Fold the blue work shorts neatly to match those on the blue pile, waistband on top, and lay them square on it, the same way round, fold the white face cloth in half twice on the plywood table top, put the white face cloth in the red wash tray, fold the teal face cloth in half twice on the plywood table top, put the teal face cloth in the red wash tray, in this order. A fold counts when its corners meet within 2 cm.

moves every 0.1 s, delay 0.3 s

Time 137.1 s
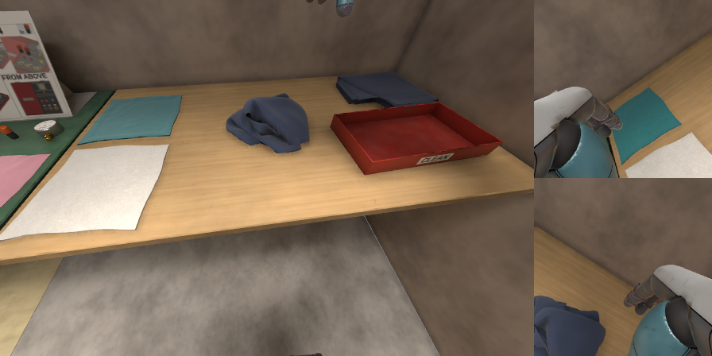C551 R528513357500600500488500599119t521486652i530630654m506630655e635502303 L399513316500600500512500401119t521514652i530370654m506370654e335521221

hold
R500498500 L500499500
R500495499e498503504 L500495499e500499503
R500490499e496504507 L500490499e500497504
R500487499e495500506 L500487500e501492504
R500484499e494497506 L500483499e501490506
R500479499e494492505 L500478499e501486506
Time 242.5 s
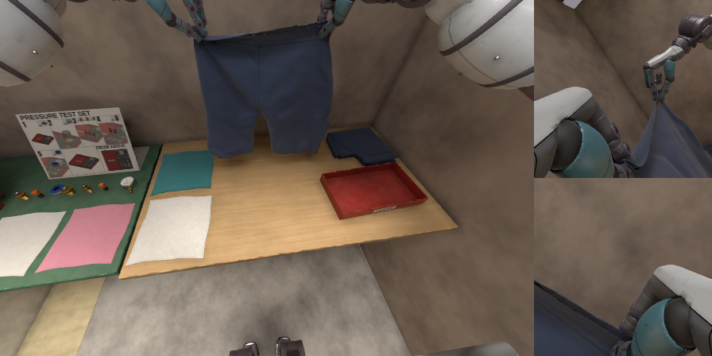C551 R542534412479582553470443576000t521546654i525565655m509556579e650549304 L460534403552582525427558463000t519455654i529438655m506438655e360549292

hold
hold
hold
hold
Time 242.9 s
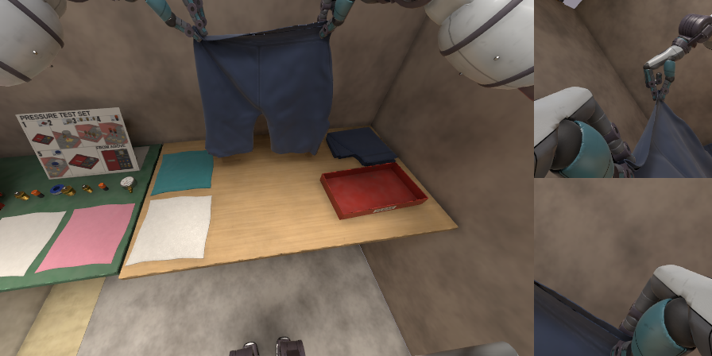C551 R542534412479582553470443576000t521546654i525565655m509556579e650549304 L460534403552582525427558463000t519455654i529438655m506438655e360549292

hold
hold
hold
hold
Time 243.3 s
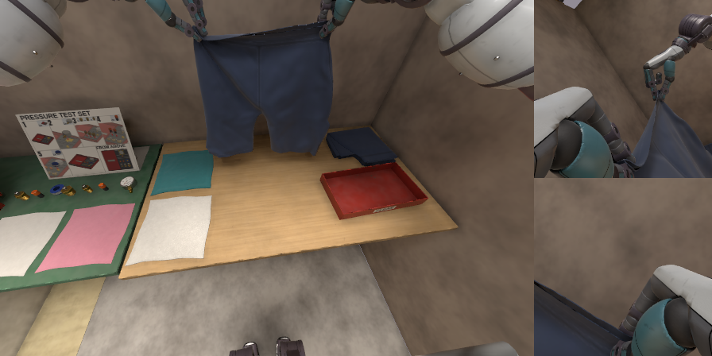C551 R542534412479582553470443576000t521546654i525565655m509556579e650549304 L460534403552582525427558463000t519455654i529438655m506438655e360549292

hold
hold
hold
hold
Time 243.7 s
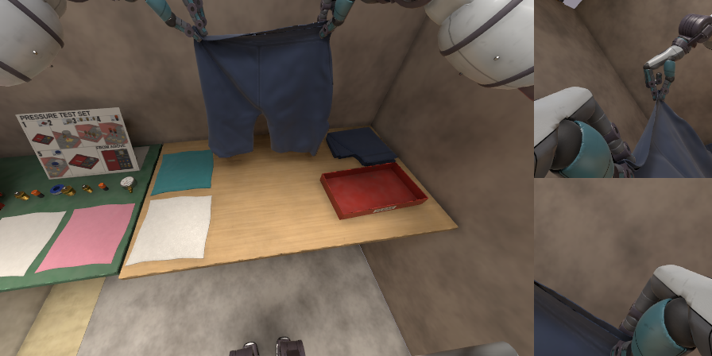C551 R542534412479582553470443576000t521546654i525565655m509556579e650549304 L460534403552582525427558463000t519455654i529438655m506438655e360549292

hold
hold
hold
hold
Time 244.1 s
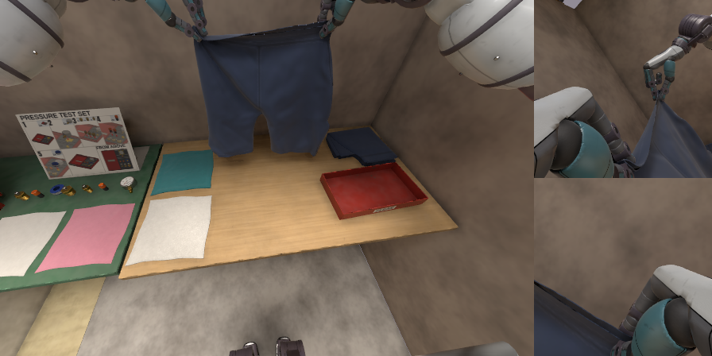C551 R542534412479582553470443576000t521546654i525565655m509556579e650549304 L460534403552582525427558463000t519455654i529438655m506438655e360549292

hold
hold
hold
hold
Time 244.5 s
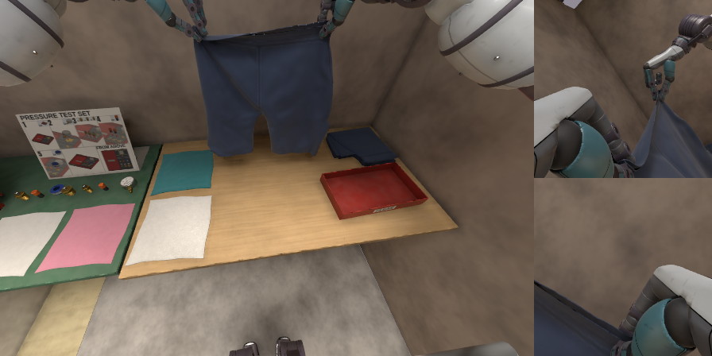C551 R542534412479582553470443576000t521546654i525565655m509556579e650549304 L460534403552582525427558463000t519455654i529438655m506438655e360549292

hold
hold
hold
hold
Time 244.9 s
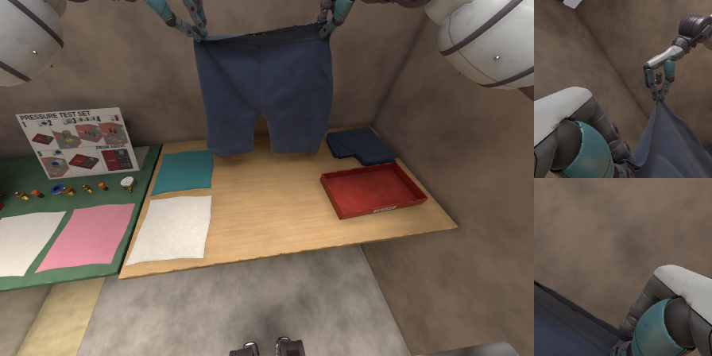C551 R542534412479582553470443576000t521546654i525565655m509556579e650549304 L460534403552582525427558463000t519455654i529438655m506438655e360549292

hold
hold
hold
hold
